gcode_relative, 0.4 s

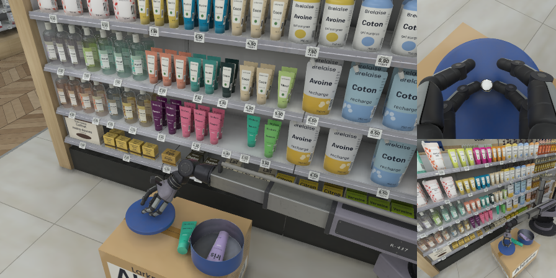R 797 -664 393, 72 -9 -69, -12 -99 0, 29, tips 18 -23 147, 18 22 146, -18 16 145, -18 -16 145. Camera 916 318 1353, -30 -78 -55, -93 36 0

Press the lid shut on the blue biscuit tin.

G91 G1 X0.0 Y0.3 Z37.0 A0.1 B1.1 C0.1 S29.1
